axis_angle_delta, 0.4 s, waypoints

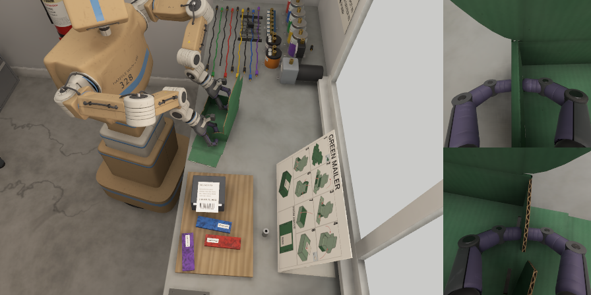R 515 -99 2, 65 11 -75, 17 -99 0, 0, tips 0 -1 126, 0 15 127. L 515 87 21, 72 1 -70, 2 -100 0, 8, tips 0 13 128, 0 -11 128. Base. Camera 738 -817 1101, -15 52 -84, 95 30 2

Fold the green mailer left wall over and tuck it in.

right position: -0.2 0.1 -1.0; rotation: 0.33 0.79 0.52 0.6; thumb: 0.0 0.8 -0.6; index: 0.0 -1.9 -0.8
left position: 0.0 -0.1 -1.4; rotation: 0.08 -1.00 0.05 3.1; gripper: 0.0; thumb: 0.0 -0.2 0.0; index: 0.0 0.9 -0.4
base: 0.0 0.0 0.0
